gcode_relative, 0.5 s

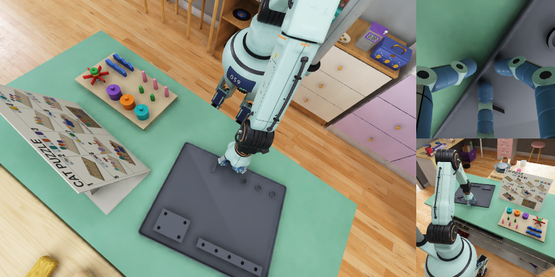R 417 184 20, 0 0 -100, 97 24 0, 24, tips 0 -20 146, 18 10 146, -17 10 147. Base. Camera 697 154 688, -41 -13 -90, -57 81 14

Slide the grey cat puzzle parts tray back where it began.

G91 G1 X-0.9 Y-0.6 Z66.3 A0.0 B0.0 C0.0 S24.9
